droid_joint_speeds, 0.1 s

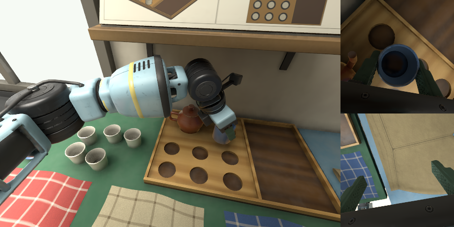R joints 44 117 5 106 120 -97 17, 383 -485 1026, 0 0 -100, 0 -100 0, 110. L joints 120 12 -82 84 79 -67 12, 591 -79 865, 25 -44 -86, -87 -50 0, 57. Torso joints 294. Base. Head 12 40. Camera 231 17 1204, 75 15 -64, 20 -98 0

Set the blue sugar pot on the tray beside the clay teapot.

[0.01, -0.01, -0.01, 0.00, 0.00, 0.00, 0.00, 0.00, -0.02, -0.47, 0.01, -0.87, 0.04, 0.04, -0.50, 0.51, 0.000, 0.000, 0.000, 0.00, 0.00, 0.00]
